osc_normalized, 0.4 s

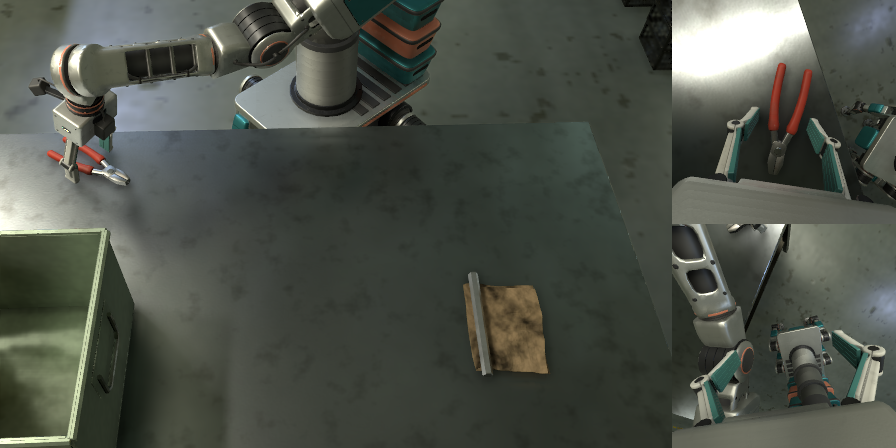R 415 57 278, 0 0 -100, 0 -100 0, 144. L 722 80 22, 8 -25 -97, -96 -29 0, 82. Camera 1023 1064 1083, -42 -42 -81, -73 68 2

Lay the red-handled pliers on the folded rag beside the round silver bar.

[0.000, 0.000, 0.000, 0.000, 0.000, 0.000, -1.00, 0.000, 0.000, 0.000, 0.000, 0.000, 0.000, 0.41]
